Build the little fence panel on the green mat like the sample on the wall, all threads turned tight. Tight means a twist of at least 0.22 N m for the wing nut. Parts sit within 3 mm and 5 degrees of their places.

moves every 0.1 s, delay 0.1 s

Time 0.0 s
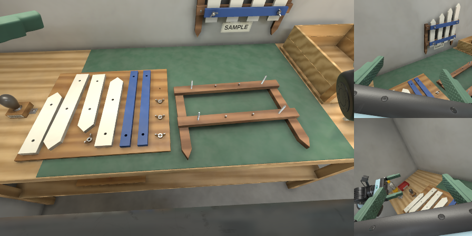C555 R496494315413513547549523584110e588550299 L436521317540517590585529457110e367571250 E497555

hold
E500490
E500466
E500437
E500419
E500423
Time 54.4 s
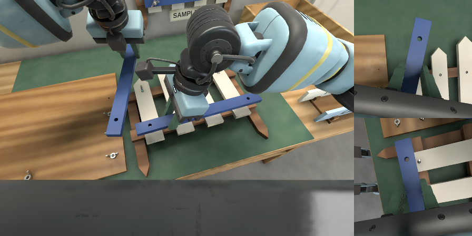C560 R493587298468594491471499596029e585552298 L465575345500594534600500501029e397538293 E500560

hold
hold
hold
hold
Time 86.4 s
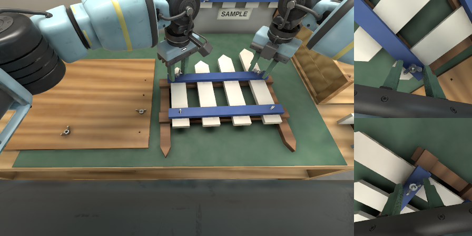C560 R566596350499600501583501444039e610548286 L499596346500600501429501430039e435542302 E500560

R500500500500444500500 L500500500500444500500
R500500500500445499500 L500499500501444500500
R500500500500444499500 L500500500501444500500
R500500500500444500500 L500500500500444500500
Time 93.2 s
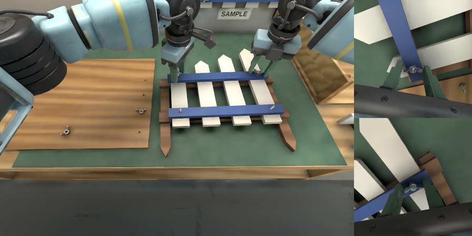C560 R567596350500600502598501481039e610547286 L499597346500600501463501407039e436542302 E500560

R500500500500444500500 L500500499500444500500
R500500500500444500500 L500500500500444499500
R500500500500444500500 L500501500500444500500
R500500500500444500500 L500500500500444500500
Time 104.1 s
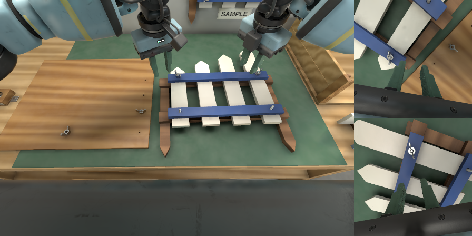C560 R550585343506600504562499421030e604543291 L485585337504600501414505448030e415537299 E500560

R451500479500451494500e475485513 L457500472498458496500
R451499479500452494500e472487513 L457500472498458496500e449500473
R450499480501452495500 L457500472500458496500e450499469
R449500480503452497500 L457500473501459496500e452500465
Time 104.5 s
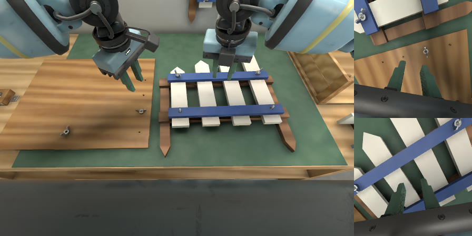C560 R529584334511599510598491482030e592538296 L467585325510599504461508408030e392538290 E500560

R449500480505452499500 L456501473502459497500e455501462
R448500480506452500500 L456500473502458498500e460500461
R447499480506451500500 L456500473503458498500e463499458
R447499480506451500500 L455499474504458498500
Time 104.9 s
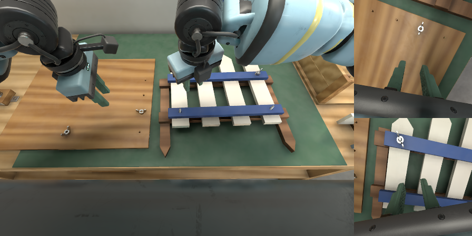C560 R506584325503597523586486550030e581537300 L448585313510599514521511403030e373538274 E500560

R447499480505452501500 L455499473504459498500
R448503480504453500500 L455501473503459499500
R455509486500461498500 L457506477500461499500
R464517493495472494500 L462513482496466498500
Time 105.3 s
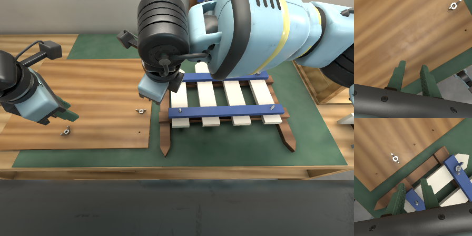C560 R483584316485595527532479592030e569537302 L429584301501597523574515434030e360538254 E500560

R475524502489484491500 L473522493491477498500
R483528508487494489500 L485529504487489498500
R489527511488499489500 L494530509486496498500
R492522509490500490500 L498526509488499497500e506505515
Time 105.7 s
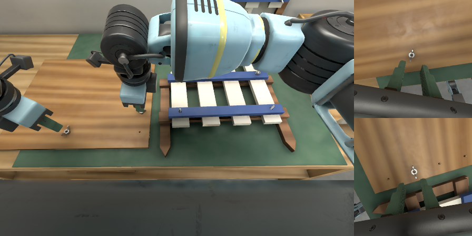C560 R472594316491599510504490599030e553541302 L417593298498599511593506463030e356540245 E500560

R496512505494500495500 L500515505493500498500e504502510
L500504502e502498505
R501500500500500500500 Le500500500
R501499500
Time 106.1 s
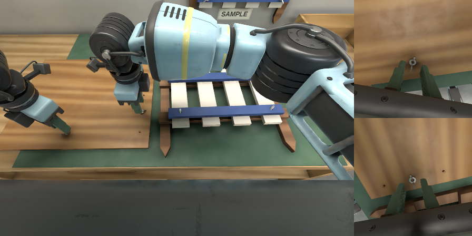C560 R469600318500600500503500600030e544544300 L416600300500600499593499463030e358541250 E500560

hold
hold
L500500500
hold
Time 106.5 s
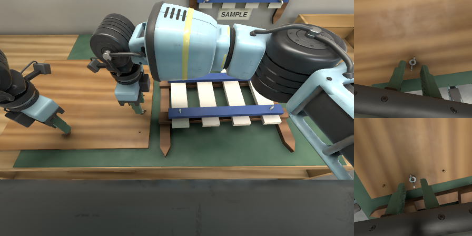C560 R469600319500600500503500600030e544544300 L416601300500600500593500463030e358542250 E500560

R500505500 L500505500
R500514499500498500500 L499513499
R500519499 L499518499
R500518500 L499517500
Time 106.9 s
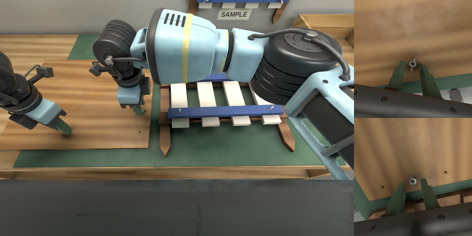C560 R470604318500600500501500600030e544546300 L416604300500600500593500463030e358543250 E500560

R500512500500499500500 L500512500
R500506500 L500506500
hold
hold
